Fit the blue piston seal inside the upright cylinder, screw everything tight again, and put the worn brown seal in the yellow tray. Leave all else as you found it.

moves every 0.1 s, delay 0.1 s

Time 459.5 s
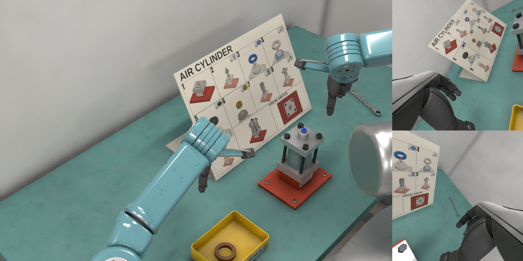C541 R585687503500600500541500591040t515509625i515584625m507543574e644631478 L502700455500600500527500404058t515490624i521417626m504417625e471676373

R531499503499455500500e569544519
R531498503500455500500e565550513
R531499503500455500500e560554506
R531499504500456499500e554550497
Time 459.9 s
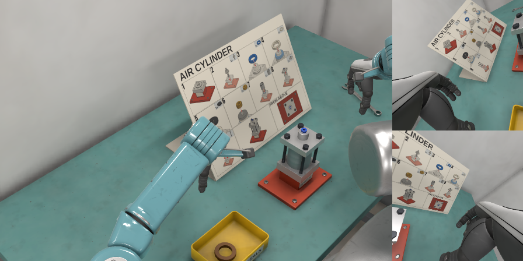C541 R598686505499600500477500597040t515509625i515584625m507543574e673648486 L502700455500600500527500404058t515490624i521417626m504417625e471676373

R528499504500459499500
R518499502500474500500
R507500501500490500500
R500500500
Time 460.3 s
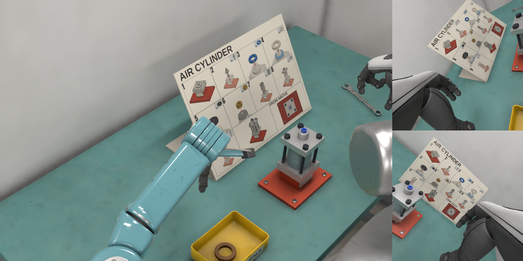C541 R608686506499600500435499576040t515509625i515584625m507543574e691666484 L502701455500600500527500404058t515490624i521417626m504417625e471676373

hold
hold
hold
hold
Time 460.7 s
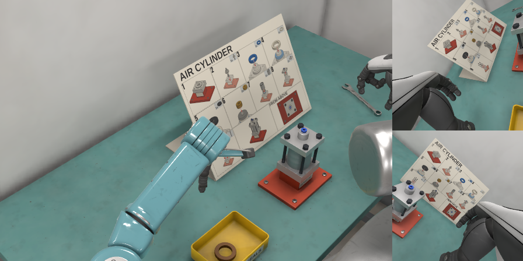C541 R607685506500600500435500576040t515509625i515584625m507543574e691665484 L502701455500600500527500404058t515490624i521417626m504417625e471676374

hold
hold
hold
hold
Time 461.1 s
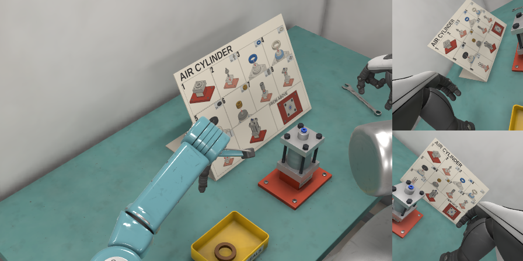C541 R607685506500600500435500576040t515509625i515584625m507543574e691665484 L502701455500600500527500404058t515490624i521417626m504417625e471676374

hold
hold
hold
hold
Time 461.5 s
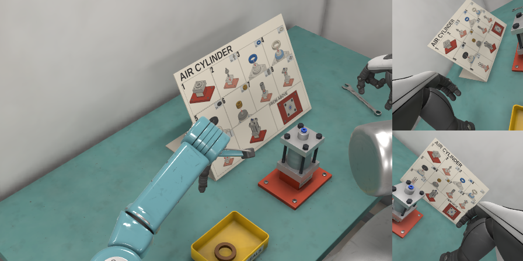C541 R607685506500600500435500576040t515509625i515584625m507543574e691665484 L502701455500600500527500404058t515490624i521417626m504417625e471676374

done
